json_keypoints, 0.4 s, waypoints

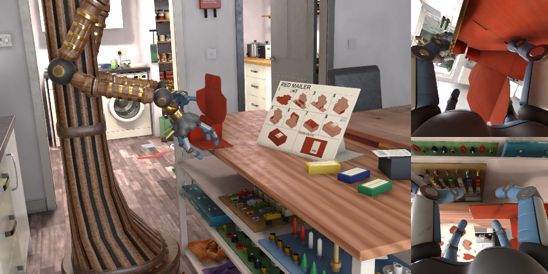R 385 -300 14, 59 5 -81, 50 76 42, 105, tips 0 -62 179, 62 0 179, 0 62 179, -62 0 179. L 410 55 94, 33 -86 -40, 21 48 -85, 169, tips 0 92 179, 95 -1 180, 0 -97 179, -98 1 178. Base. Camera -43 -2086 512, 23 94 -24, 97 -25 -5
{"right": {"points": [314.7, -306.7, 110.8, 353.9, -347.5, -12.0, 416.3, -252.7, 39.8], "thumb": [0.0, -62.2, 179.1], "index": [62.0, 0.2, 179.0], "middle": [0.2, 62.2, 178.7], "ring": [-61.9, 0.0, 178.8]}, "left": {"points": [370.9, 158.0, 142.2, 430.4, 100.8, 13.6, 389.9, 9.9, 174.6], "thumb": [0.0, 92.0, 178.6], "index": [94.6, -0.9, 179.5], "middle": [0.0, -96.8, 179.0], "ring": [-97.9, 1.0, 178.2]}, "base": [0.0, 0.0, 0.000]}

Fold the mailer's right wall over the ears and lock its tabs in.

{"right": {"points": [345.7, -304.8, 114.6, 384.8, -345.6, -8.3, 447.4, -250.6, 43.7], "thumb": [0.0, -61.8, 179.1], "index": [62.3, 0.3, 179.0], "middle": [0.2, 62.6, 178.8]}, "left": {"points": [370.3, 157.2, 128.3, 428.2, 102.5, -12.0, 386.7, 3.7, 174.9], "thumb": [0.0, 131.2, 164.9], "index": [94.8, 1.3, 179.4], "middle": [0.0, -97.1, 178.9], "ring": [-95.7, -1.4, 179.6]}, "base": [-0.1, 0.0, 0.000]}
